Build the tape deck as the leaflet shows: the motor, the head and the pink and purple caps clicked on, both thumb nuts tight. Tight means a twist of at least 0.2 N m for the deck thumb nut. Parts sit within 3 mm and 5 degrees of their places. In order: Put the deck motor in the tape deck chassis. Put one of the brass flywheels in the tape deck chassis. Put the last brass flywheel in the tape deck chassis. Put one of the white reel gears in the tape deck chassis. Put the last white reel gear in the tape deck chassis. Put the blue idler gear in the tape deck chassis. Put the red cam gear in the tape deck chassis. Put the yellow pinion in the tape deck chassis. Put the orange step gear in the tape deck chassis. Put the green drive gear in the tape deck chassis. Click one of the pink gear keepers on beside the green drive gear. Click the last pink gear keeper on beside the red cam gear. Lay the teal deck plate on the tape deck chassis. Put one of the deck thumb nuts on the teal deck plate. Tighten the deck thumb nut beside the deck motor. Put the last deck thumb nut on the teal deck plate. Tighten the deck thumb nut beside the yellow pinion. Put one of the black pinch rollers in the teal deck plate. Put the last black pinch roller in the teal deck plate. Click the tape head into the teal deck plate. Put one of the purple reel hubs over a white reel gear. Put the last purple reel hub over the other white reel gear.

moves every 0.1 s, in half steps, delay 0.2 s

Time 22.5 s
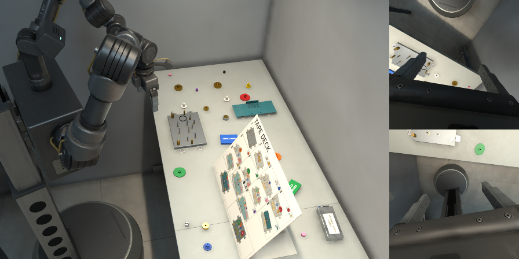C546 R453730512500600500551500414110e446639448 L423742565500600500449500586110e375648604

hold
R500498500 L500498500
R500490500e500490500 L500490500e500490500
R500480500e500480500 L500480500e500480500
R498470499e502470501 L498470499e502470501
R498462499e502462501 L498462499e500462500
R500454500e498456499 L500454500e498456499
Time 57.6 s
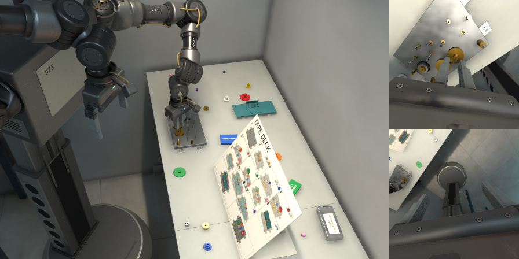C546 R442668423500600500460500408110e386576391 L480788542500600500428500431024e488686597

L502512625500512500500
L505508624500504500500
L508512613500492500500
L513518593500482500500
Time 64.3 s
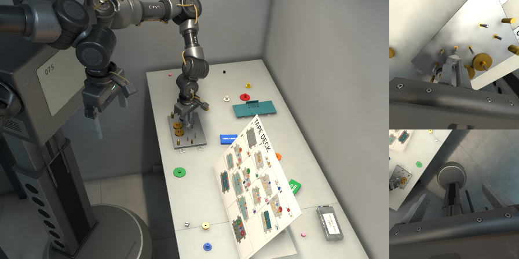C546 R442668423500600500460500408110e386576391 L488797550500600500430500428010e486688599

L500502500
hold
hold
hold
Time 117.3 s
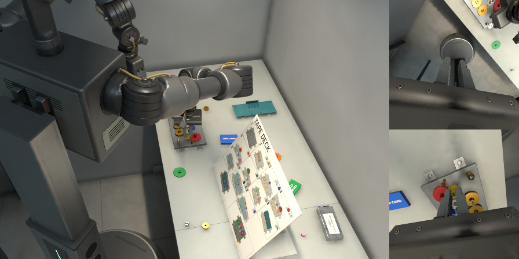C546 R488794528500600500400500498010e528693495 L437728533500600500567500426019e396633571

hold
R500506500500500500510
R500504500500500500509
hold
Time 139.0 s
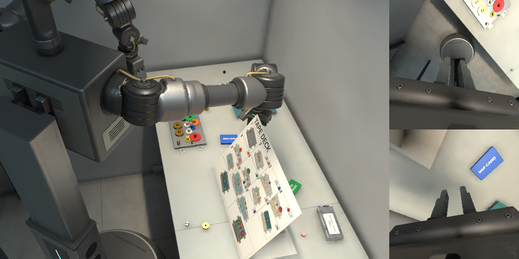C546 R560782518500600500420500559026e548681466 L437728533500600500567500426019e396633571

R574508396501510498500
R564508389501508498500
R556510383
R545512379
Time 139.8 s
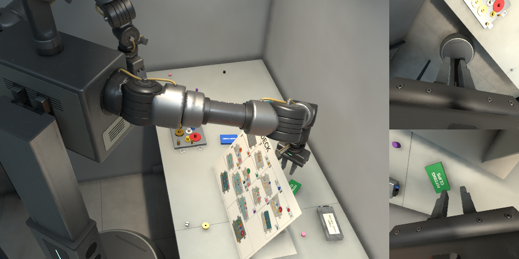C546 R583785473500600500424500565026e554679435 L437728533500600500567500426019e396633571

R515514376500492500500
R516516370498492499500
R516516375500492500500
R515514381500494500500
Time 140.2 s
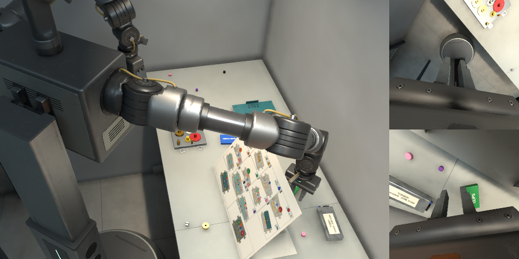C546 R587789443500600500420500560026e552676415 L437728533500600500567500426019e396633571

R511512399500494500500
R508508428
R504504460500498500500
R502500481
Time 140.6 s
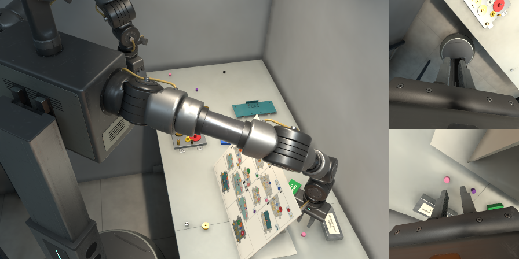C546 R589792423500600500418500557026e550675407 L437728533500600500567500426019e396633571

R500500496
hold
hold
R499518502
R501536503
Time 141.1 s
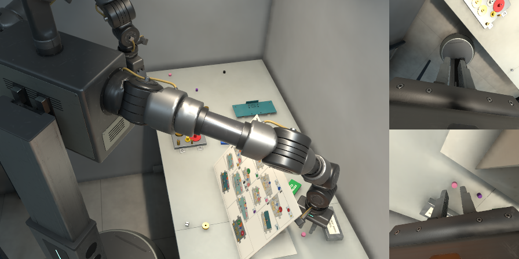C546 R590792419500600500418500557026e550675406 L437728533500600500567500426019e396633571

R501546503
R501542503
R499532502
R499520502
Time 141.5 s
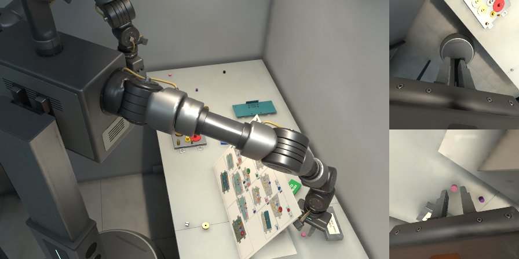C546 R590799420500600500418500557026e550681411 L437728533500600500567500426019e396633571

hold
hold
hold
R500500500500500500474
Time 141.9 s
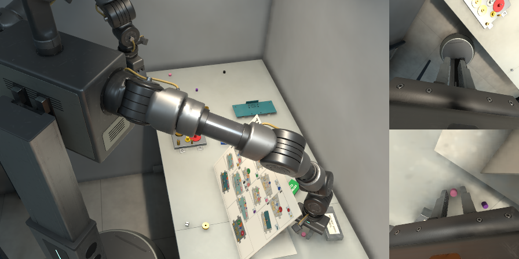C546 R590803420500600500418500557026e550684412 L437728533500600500567500426019e396633571

hold
hold
hold
hold
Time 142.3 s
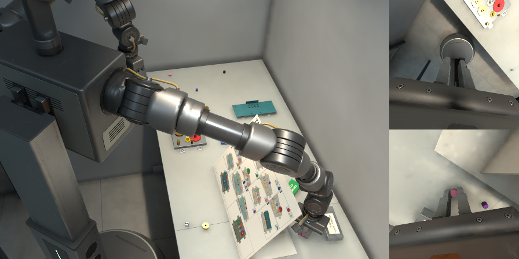C546 R590803420500600500418500557014e550684412 L437728533500600500567500426019e396633571

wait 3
R500472500
R497444505
R492428534500510500500
R486432571500520500500
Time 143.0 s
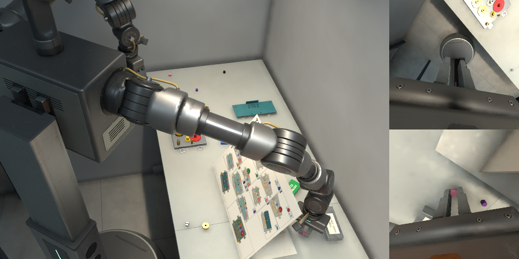C546 R590799420500600500418500557014e550682411 L437728533500600500567500426019e396633571

R482450602500526500500
R480472621499530502500
R478484629499534502500e514504562
R478486629500534500500
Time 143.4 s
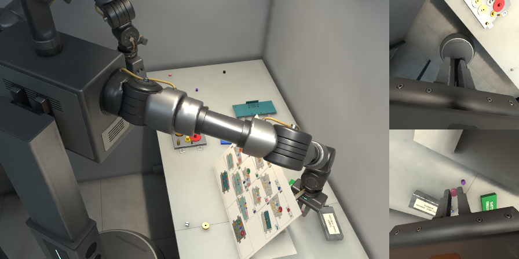C546 R586787439500600500429500570014e551675411 L437728533500600500567500426019e396633571

R478484629500534500500
R476484624500534500500
R475484626500532500500
R473486627500526500500
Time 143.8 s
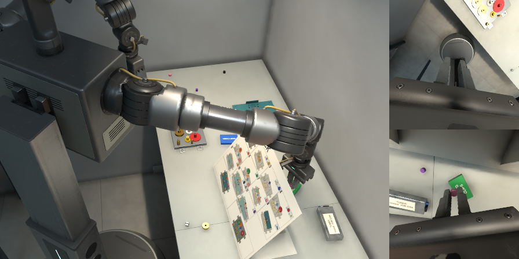C546 R582784466500600500449500586014e554677426 L437728533500600500567500426019e396633571

R468490627
R462494621500500500500
R453498617500484500500
R445500615500470500500
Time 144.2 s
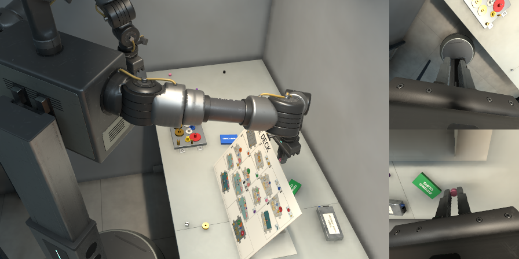C546 R575782493500600500458500591014e553680446 L437728533500600500567500426019e396633571

R435502608500464500500
R424504603500464500500
R411506593500470500500e472504582
R400508583500476500500
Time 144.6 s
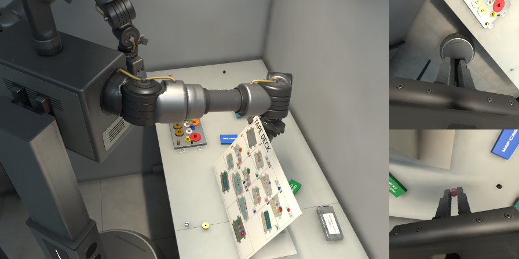C546 R562782516500600500439500579014e548682465 L437728533500600500567500426019e396633571

R392508572500482500500
R388508566500486500500
R388508562500490500500
R388510562502490501500
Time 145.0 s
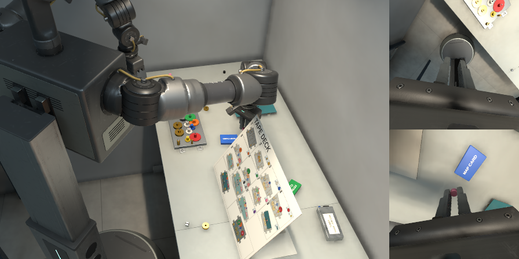C546 R540784532500600500428500569014e542684480 L437728533500600500567500426019e396633571

R387510564502488501500
R387510564500488500500
R387508564500490500500
R390508563500490500500
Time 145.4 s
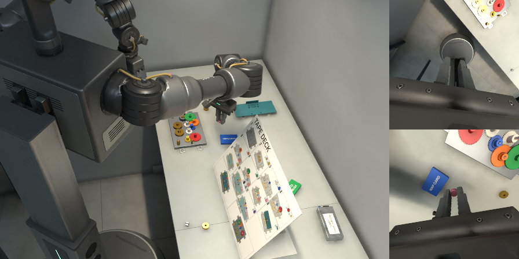C546 R520786544500600500423500564014e534687490 L437728533500600500567500426019e396633571

R396508559500490500500
R412508549500490500500
R437504534
R464502520500496500500
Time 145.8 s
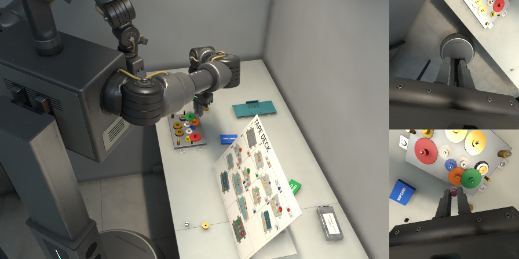C546 R495788557500600500418500557014e515691508 L437728533500600500567500426019e396633571

R485502508
R496500503
hold
hold
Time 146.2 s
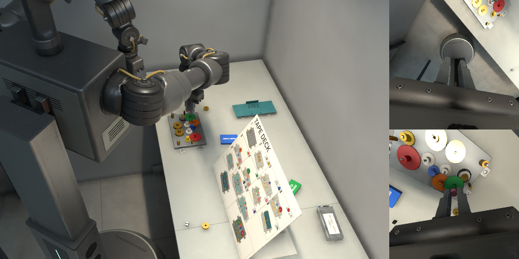C546 R490788560500600499417500556014e511692511 L437728533500600500567500426019e396633571

R500502500
R500506500
R500514500
R501520498
R501518498
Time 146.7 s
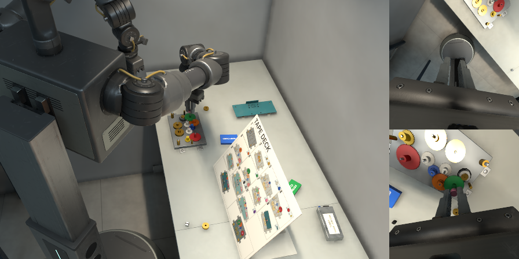C546 R491789560500600500417500556014e510692511 L437728533500600500567500426019e396633571

R500512500
R497508501
R498506499
hold
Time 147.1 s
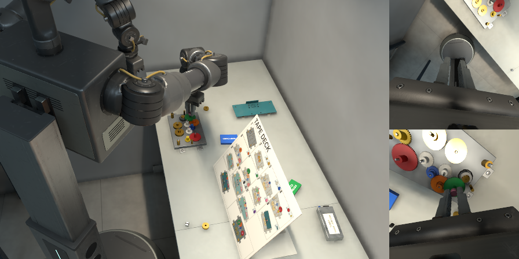C546 R491792560500600500417500556014e509694511 L437728533500600500567500426019e396633571

hold
R500508500
R500514500
R500516500
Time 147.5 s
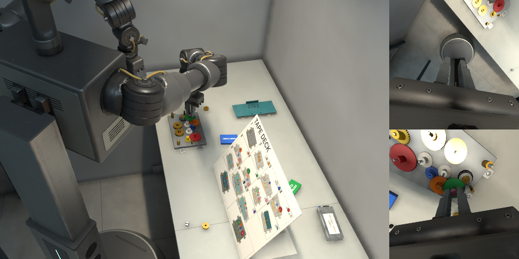C546 R491793560500600500417500556014e509694511 L437728533500600500567500426019e396633571

R498520499
R498524499500500500500
R498526499
hold
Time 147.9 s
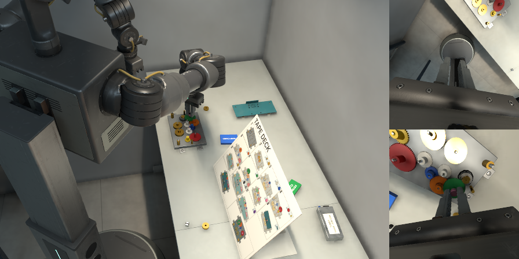C546 R491794560501600500417500556014e508695511 L437727532500600500567500426019e396633571

hold
hold
hold
hold
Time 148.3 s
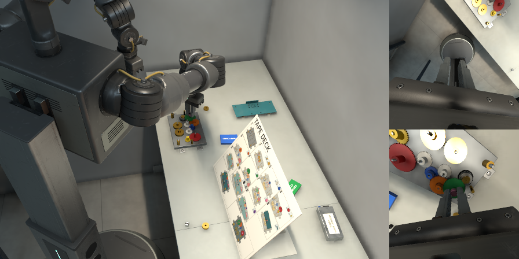C546 R491794560501600500417500556014e508695511 L437728532500600500567500426019e396633571

R498516499
R498508499
R498500499
R498494499
hold
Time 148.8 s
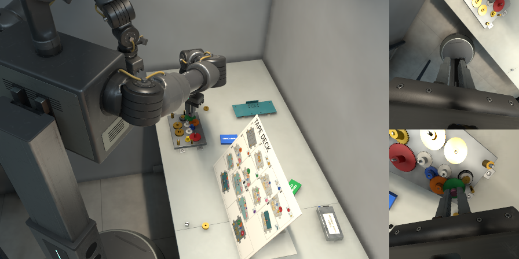C546 R491794560500600500417500556014e509695511 L437728533500600500567500426019e396633571

hold
hold
hold
hold
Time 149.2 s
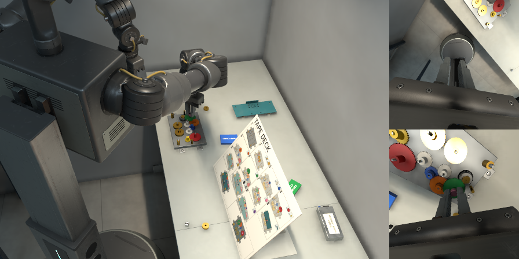C546 R491794560500600500417500556014e509695511 L437728533500600500567500426019e396633571

R498496499
R498500499500500500510
R498500499500500500508
hold
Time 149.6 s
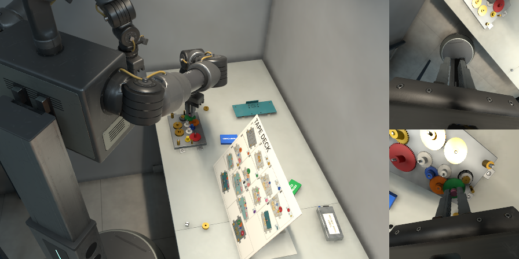C546 R491794560500600500417500556014e509695511 L437728533500600500567500426019e396633571

hold
hold
hold
R501500498
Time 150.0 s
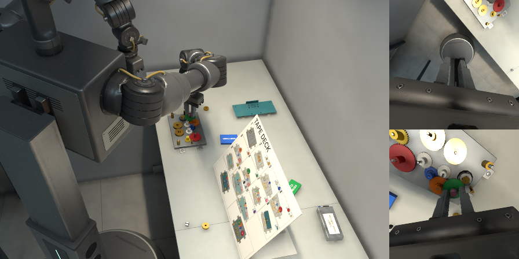C546 R490794560500600500417500556022e509695511 L437728533500600500567500426019e396633571

hold
hold
hold
hold
R500478500e511478501
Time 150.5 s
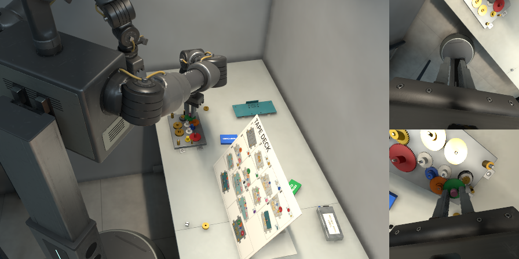C546 R491794560500600500417500556022e509695511 L437728533500600500567500426019e396633571

R503456499500506500504
R520448494500528500500
R537460487500550500500
R550482484500568500500
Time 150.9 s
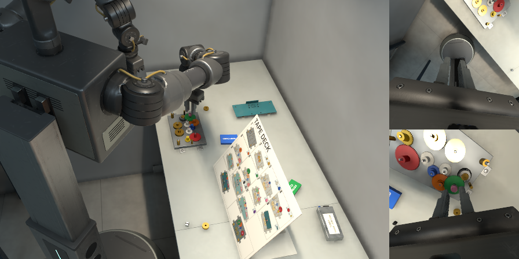C546 R492787560500600500422500563026e513690510 L437728533500600500567500426019e396633571

R553504483499576502500
R547514485499568502500
R541512489500556500500
R526508492500538500500
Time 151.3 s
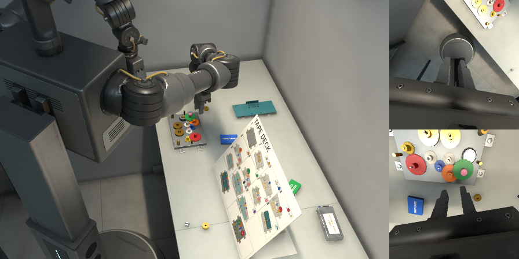C546 R503785557500600500462500592026e519692504 L437728533500600500567500426019e396633571

R516504494500524500500
hold
hold
R500500500500500500500
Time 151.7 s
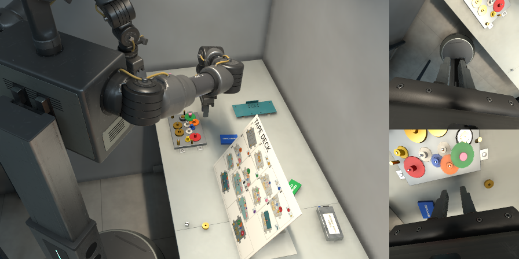C546 R507787555500600500481500598026e521693502 L437728533500600500567500426019e396633571

hold
B500500501
B500500509
B500500525
R496500503 L497500501 B500500544
L494500504 B500500557
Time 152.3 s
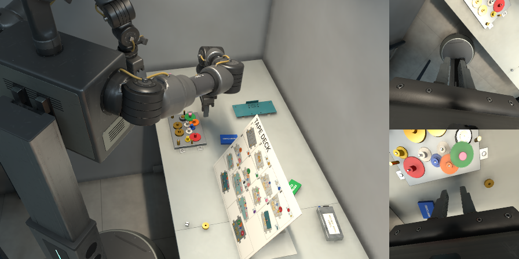C546 R505787557499600500480500598026e519693506 L436728533500600500568500427019e393633571

R491498505 B500500565
B500500568
B500500563
B500500552
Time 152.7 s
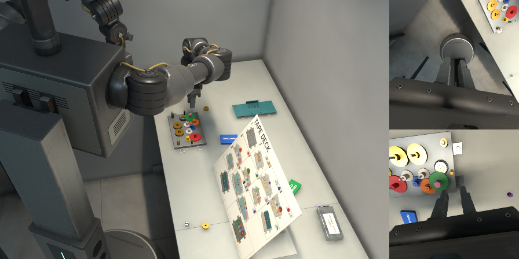C546 R488787572499600500466500594026e511693522 L423728539500600500578500438019e377633569

B500500538
B500500520
R505502498 B504500512
B515500521
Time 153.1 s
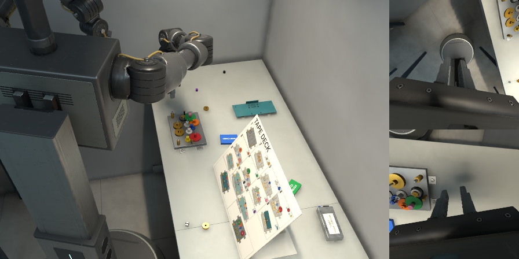C546 R466786586500600500451500587026e497693540 L408728542500600500588500452019e357633565

R502502501500500500500 B528501539
R496504509 B537502552
B537502553
B529501540
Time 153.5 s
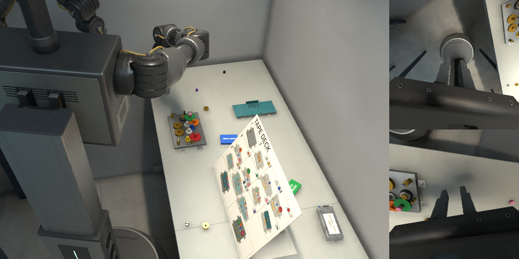C546 R457786597499600501444499583026e489693560 L403727549500600501591501459019e347633570

B516500522
hold
R511490477
hold
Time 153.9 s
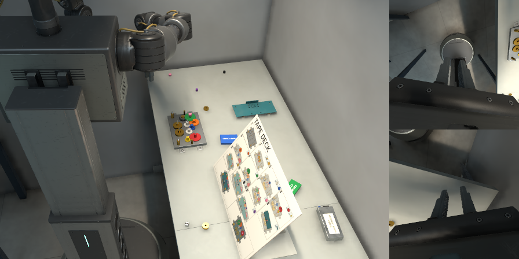C546 R441788618501600498436502577026e481693575 L391728565501600498595499469019e339632574

L502496481
R494498499
hold
hold
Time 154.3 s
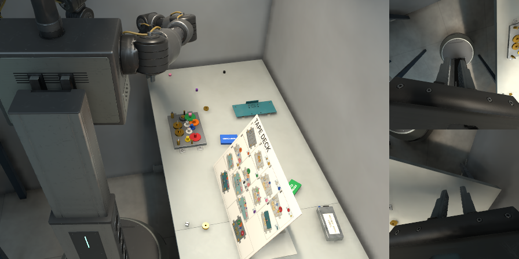C546 R443785612500600501436499577026e482693574 L394726557500600501595501468019e339632574

hold
hold
hold
R505496503505516503500
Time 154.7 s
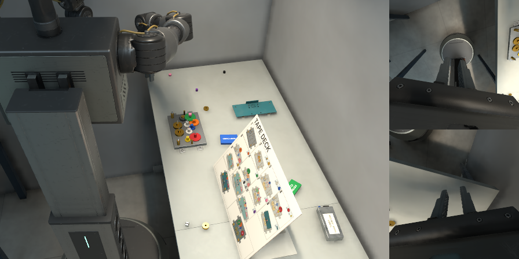C546 R443788616500600499436501577026e481693575 L393728563500600499595500468019e339633574

R514504522507534508500 L495502502
R526510539507554512500
R535510548510568516500
R542508547512576521500
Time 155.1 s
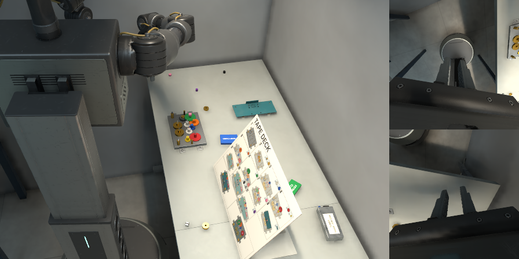C546 R444787616498600503445496584026e483694574 L393727560500600500595500468019e339633574

R539504543510578525500
R538504545508578526500
R537506549506578529500
R538508551505576531500
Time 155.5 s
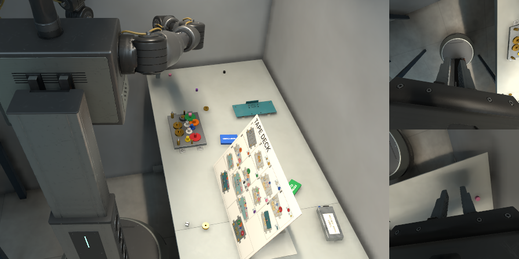C546 R453789627486598515503485599026e493700568 L393728561500600500595500468019e339633574

R538508549502574532500
R535506543501566531500
R528502534500554529500
R518500522499536520500
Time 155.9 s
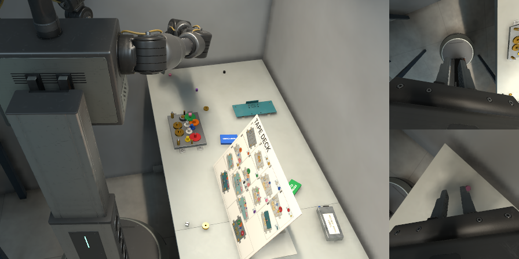C546 R460790636477594526552489585026e497704564 L393728561500600500595500468019e339633574

R509500513498520513500
R503502508499510506500
hold
hold
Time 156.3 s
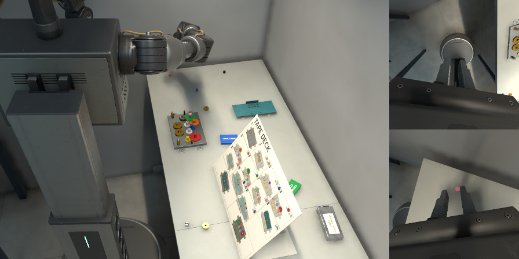C546 R464791642471590533576500565026e497707563 L393728561500600500595500468019e339633574

hold
R500516500
R498534504
R497546505
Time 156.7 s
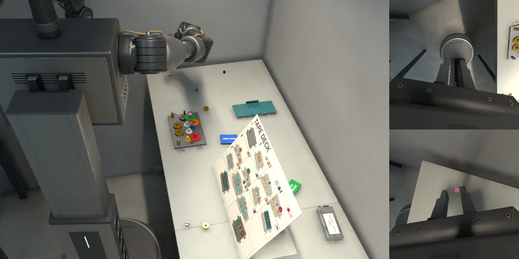C546 R465791642471590533576501565026e497707563 L393728561500600500595500468019e339633574

R497542505
R499534502501500498500
R500520500
hold
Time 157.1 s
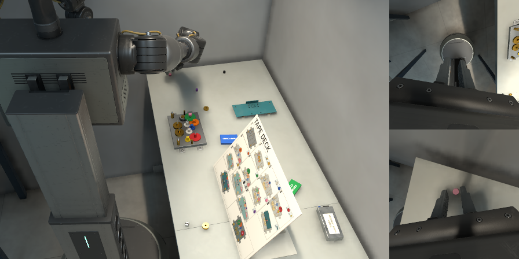C546 R464799643471590533576501565026e490709565 L393728561500600500595500468019e339633574

hold
R500500500
R500500500500500500474
hold
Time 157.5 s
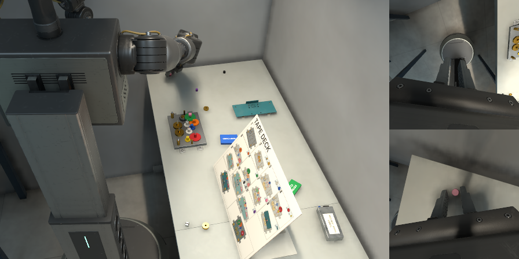C546 R464801643472590533576500565026e487710565 L393728561500600500595500468019e339633574

hold
hold
hold
hold
